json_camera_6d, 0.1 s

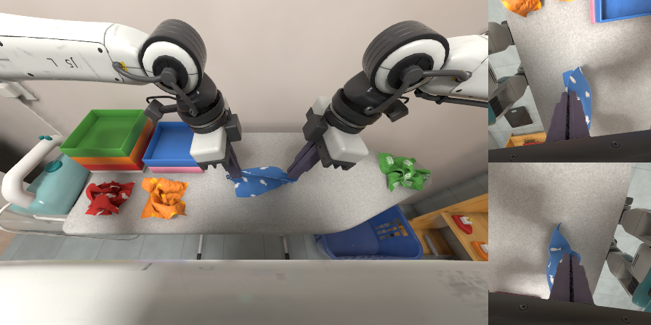R 121 23 396, -23 55 80, 1 82 -57, 2. L -21 23 397, 22 55 80, 0 -82 57, 2. Base. Head 0 55. Camera 1341, 0 -57 -82
{"right": {"position": [0.121, 0.023, 0.396], "rotation": [0.974, 0.124, 0.189, 0.005, 0.824, -0.566], "gripper": 0.002}, "left": {"position": [-0.021, 0.023, 0.397], "rotation": [-0.976, 0.125, 0.180, -0.002, -0.824, 0.566], "gripper": 0.002}, "base": [0.000, 0.000, 0.000], "head": [0.001, 0.959]}

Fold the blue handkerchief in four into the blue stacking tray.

{"right": {"position": [0.122, 0.020, 0.428], "rotation": [0.974, 0.132, 0.183, 0.005, 0.799, -0.602], "gripper": 0.004}, "left": {"position": [-0.021, 0.021, 0.428], "rotation": [-0.976, 0.126, 0.179, 0.007, -0.799, 0.601], "gripper": 0.000}, "base": [0.000, 0.000, 0.000], "head": [-0.001, 0.958]}
